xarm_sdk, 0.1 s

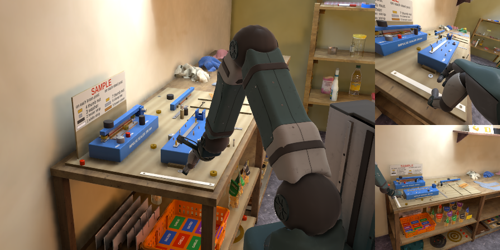R 92 -609 58, 40 -28 -87, -54 -84 2, 10, tips 17 29 106, 17 65 108, 6 43 74. Base. Camera 470 542 701, -29 -88 -37, -95 31 1
arm.set_servo_cartesian([91.8, -608.9, 58.2, 178.6, -29.4, -32.0])
arm.set_gripper_position(93)
arm.move_thumb(17.1, 28.8, 106.3)
arm.move_index(17.5, 65.1, 107.6)
arm.move_middle(6.3, 43.4, 73.8)
base.move(0.0, 0.0, 0.0)

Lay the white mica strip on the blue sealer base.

arm.set_servo_cartesian([104.6, -633.8, 39.7, 179.5, -33.8, -35.4])
arm.set_gripper_position(91)
arm.move_thumb(17.2, 28.6, 105.8)
arm.move_index(17.9, 64.6, 107.6)
base.move(-0.1, 0.0, 0.0)
